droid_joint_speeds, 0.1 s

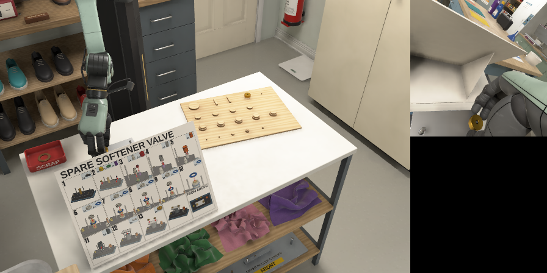R joints -28 29 98 -15 -93 19, 665 272 155, 0 -1 -100, 100 5 0, 29, tips 19 32 148, 30 81 149, 8 80 149, -13 52 67. Torso joints 631. Base. Camera 1536 791 1042, -73 -16 -66, -20 98 -1

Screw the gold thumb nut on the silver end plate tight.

[0.36, 0.00, -0.01, 1.12, 0.12, -1.47, 0.72, 0.000, -0.014, 0.005, 0.000, 0.000, 0.000, 0.000, 0.000, 0.000, 0.000, -0.005, 0.015, 0.000, 0.000, 0.000, 0.00]
